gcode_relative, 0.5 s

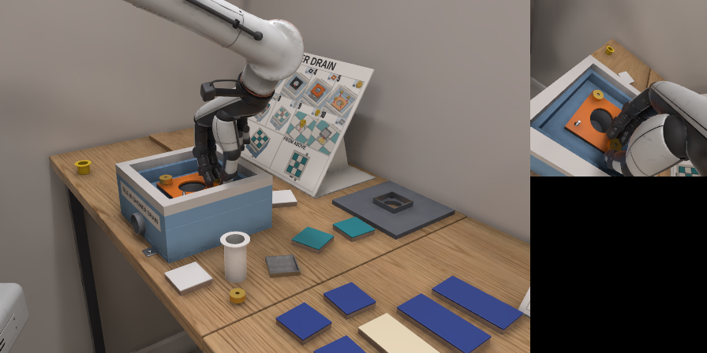R 386 -411 98, -2 1 -100, 82 57 -1, 15, tips 21 48 176, 34 84 178, 9 85 178, -14 58 86, -30 57 77. Base. Camera -486 -464 492, 91 -4 -41, -3 -100 1

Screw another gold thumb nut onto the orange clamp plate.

G91 G1 X-0.4 Y1.0 Z0.2 A0.1 B0.0 C-47.1 S0.4
M100 (thumb) 0.1 3.9 -0.8
M100 (index) -0.2 -1.0 -1.2
M100 (middle) -0.3 -0.8 -1.0
M100 (ring) -0.8 0.9 -3.8
M100 (little) -0.6 1.1 -3.0
